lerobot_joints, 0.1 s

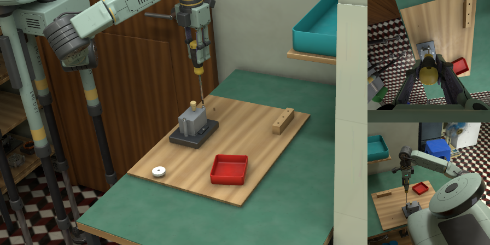R joints 55 118 -67 102 -57 104 -21, 644 40 268, 0 0 -100, 98 -21 0, 31. Torso joints 610. Base. Camera 1503 -1283 1008, -49 70 -52, 85 52 -11
{"j1.pos": 54.7, "j2.pos": 118.3, "j3.pos": -67.1, "j4.pos": 102.2, "j5.pos": -56.8, "j6.pos": 103.5, "j7.pos": -20.7, "grip.pos": 26, "t1.pos": 609.9, "forward.pos": 0.0, "left.pos": 0.0, "turn_left.pos": 0.0}

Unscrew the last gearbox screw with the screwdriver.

{"j1.pos": 54.7, "j2.pos": 118.4, "j3.pos": -67.5, "j4.pos": 101.9, "j5.pos": -56.7, "j6.pos": 103.4, "j7.pos": 10.1, "grip.pos": 0, "t1.pos": 610.2, "forward.pos": -0.1, "left.pos": -0.2, "turn_left.pos": 0.0}
